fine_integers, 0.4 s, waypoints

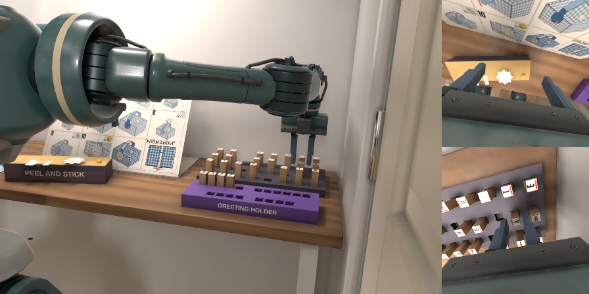R 454 -554 66, 1 0 -100, -1 -100 0, 28. L 356 -26 148, -1 0 -100, 0 -100 0, 110. Base. Camera -530 -570 353, 94 22 -26, 23 -97 3
45421,-55371,6605,-31397,224,-151,2802,35566,-2630,14793,31383,-11,-161,11000,0,0,0

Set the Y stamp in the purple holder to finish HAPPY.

45380,-55375,5177,-31396,214,-158,2,35572,-2630,14777,31384,-10,-160,11000,-2,-1,0
